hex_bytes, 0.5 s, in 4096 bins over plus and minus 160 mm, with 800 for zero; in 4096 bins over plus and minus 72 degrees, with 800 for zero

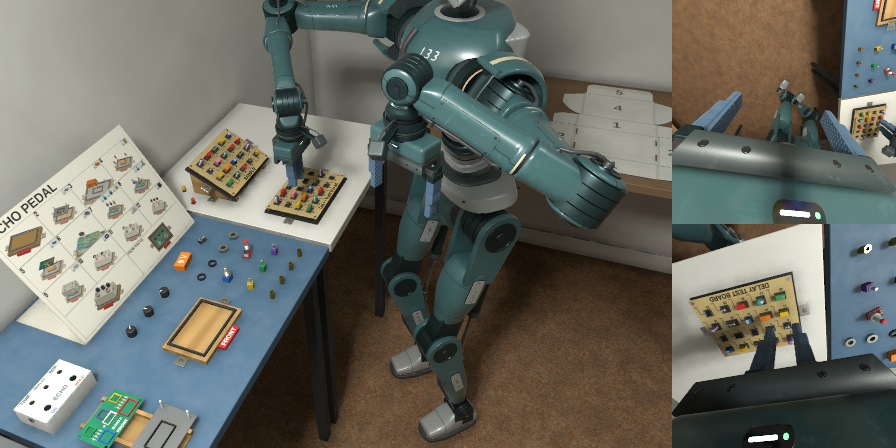R -138 855 1191, 0 100 0, -37 0 -93, 24. L 86 608 791, 0 100 -1, -69 0 72, 110. Base. Camera 1817, -3 65 76, 100 4 0

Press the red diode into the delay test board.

8008017FB800800800C8E80080080080080080000081D853814
